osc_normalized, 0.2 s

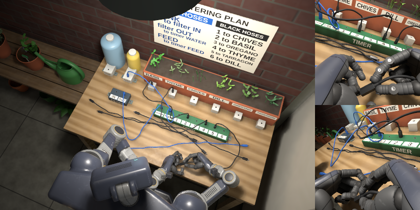R 320 -140 927, -39 76 -52, 90 44 -2, 0, tips 15 39 124, 24 56 125, 7 52 124, -10 41 60, -22 40 55. L 317 -127 902, 34 -72 -61, -91 -42 0, 26, tips 17 -18 106, 16 -75 108, 6 -43 74, -10 -40 64, -21 -39 59. Base. Camera -50 -156 2372, 39 17 -91, 37 -93 -2

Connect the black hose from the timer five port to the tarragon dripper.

[0.000, 0.000, 0.000, 0.000, 0.000, 0.000, 1.00, 0.000, 0.000, 0.000, 0.000, 0.000, 0.000, 0.000, 0.000, 0.000, 0.000, 0.000, 0.000, 0.000, 0.000, 0.000, -0.005, 0.014, 0.003, 0.000, 0.000, 0.000, 0.46, 0.000, 0.000, 0.000, 0.000, 0.000, 0.000, 0.000, 0.002, 0.007, 0.000, 0.000, 0.009, 0.000, 0.000, 0.000, 0.000, 0.000, 0.000]
